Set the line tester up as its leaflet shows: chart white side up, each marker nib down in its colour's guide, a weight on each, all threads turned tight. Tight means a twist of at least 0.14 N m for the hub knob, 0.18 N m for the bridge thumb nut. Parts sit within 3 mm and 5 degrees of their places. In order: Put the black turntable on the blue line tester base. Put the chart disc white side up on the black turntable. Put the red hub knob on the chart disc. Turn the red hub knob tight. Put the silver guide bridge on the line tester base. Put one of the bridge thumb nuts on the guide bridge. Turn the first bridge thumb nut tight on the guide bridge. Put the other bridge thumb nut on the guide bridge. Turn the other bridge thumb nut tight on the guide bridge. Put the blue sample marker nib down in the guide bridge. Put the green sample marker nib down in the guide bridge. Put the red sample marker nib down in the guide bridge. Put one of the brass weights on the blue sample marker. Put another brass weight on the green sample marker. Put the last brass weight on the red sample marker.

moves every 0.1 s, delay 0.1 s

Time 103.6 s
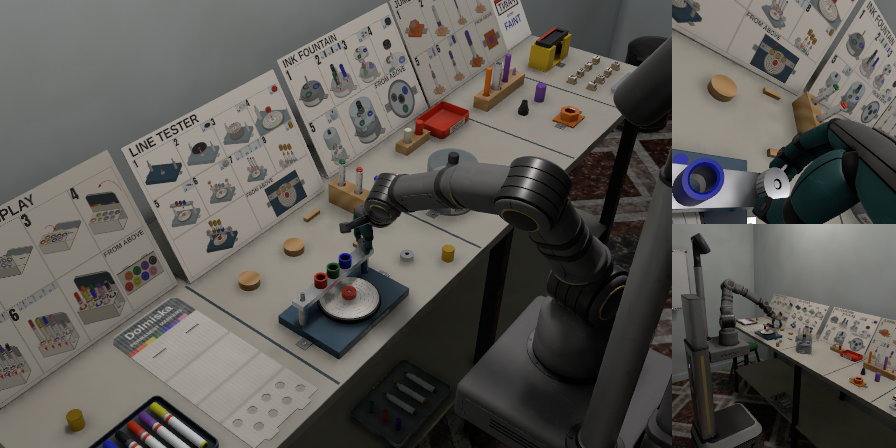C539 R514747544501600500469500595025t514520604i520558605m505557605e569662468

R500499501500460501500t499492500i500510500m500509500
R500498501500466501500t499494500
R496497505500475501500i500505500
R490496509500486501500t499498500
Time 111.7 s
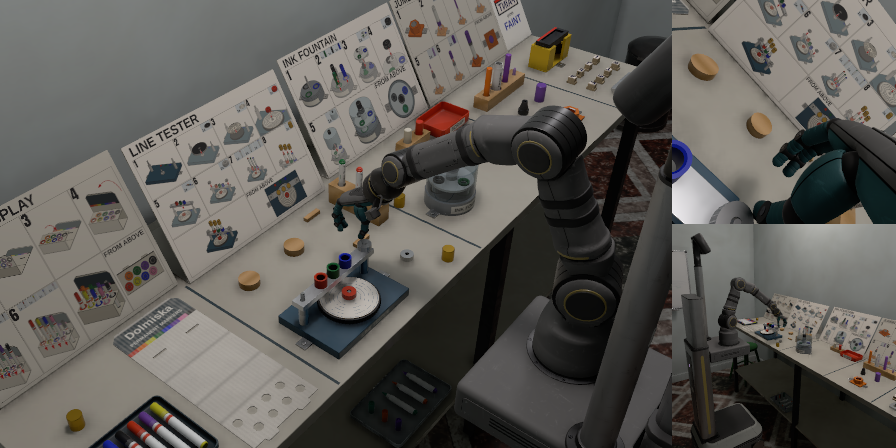C539 R508745552500600500423500564033t513518604i520563605m505564605e579657493

R516498476t499496501i500500501m500500501
R513505481t499494502i501500501m500500501
R507512490
R502513497
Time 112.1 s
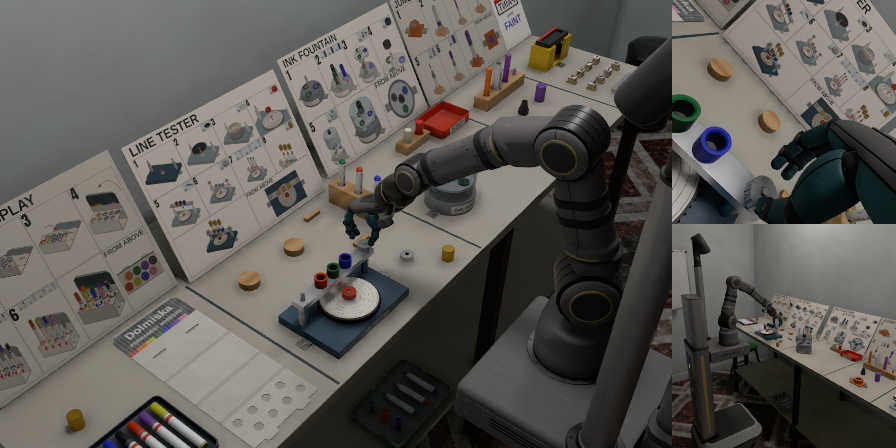C539 R513744544500600500423500564028t513520605i520561606m505561605e585654489

R500510500t500499500
hold
hold
Rt500505500i500496500m500497500
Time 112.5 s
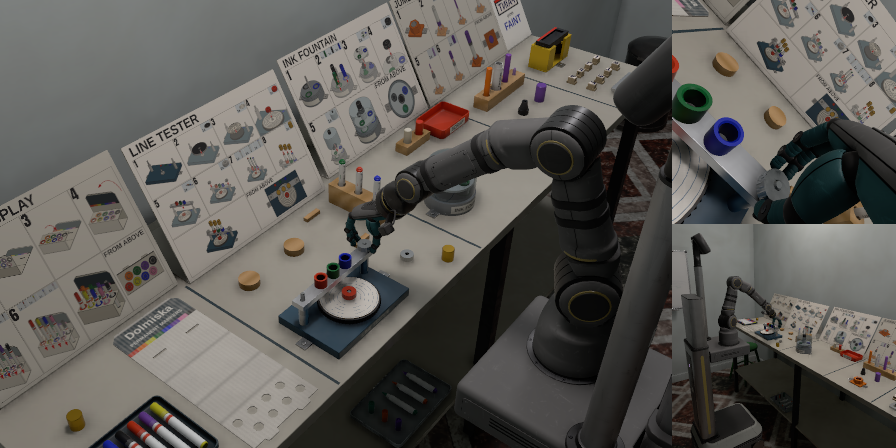C539 R514747544500600500423500564029t513518605i520560606m505560605e584654489

Rt500506500i500494500m500495500
Rt500506500i500494500
Rt500501500i500494500m500495500
Rt501508498i499496499m500497499
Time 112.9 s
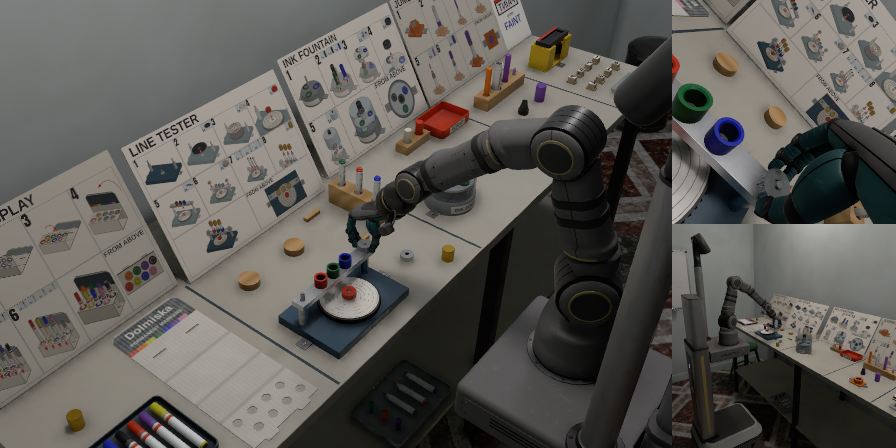C539 R514747544500600500423500564023t513521605i521555606m505557606e584654489

Rt502519494i498491497m500492497
Rt503530488i497487495m500488494
Rt503530487i498485494m500487494
R500500501500502500500t503530487i498484494m500486494
R500500501500511500500
R500500501500520500500
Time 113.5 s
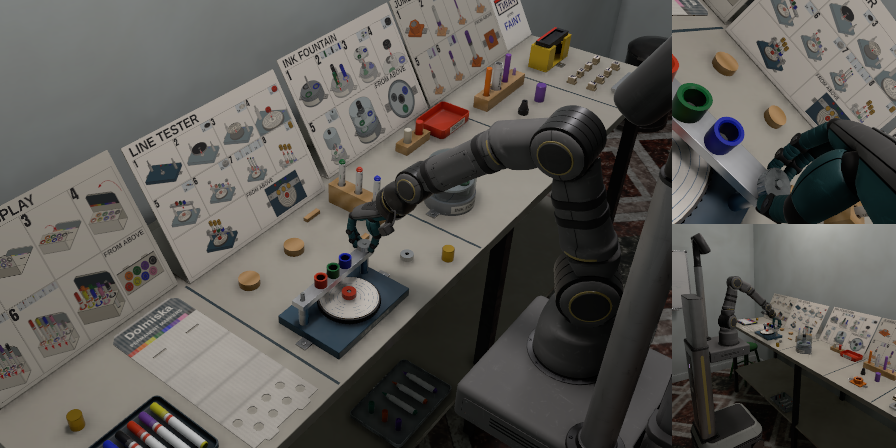C539 R514747544500600500424500565019t513523604i521554605m506555605e584654489

R500500501500528500500
R500500501500530500500
R500499501500532500500
R500499501501532500500
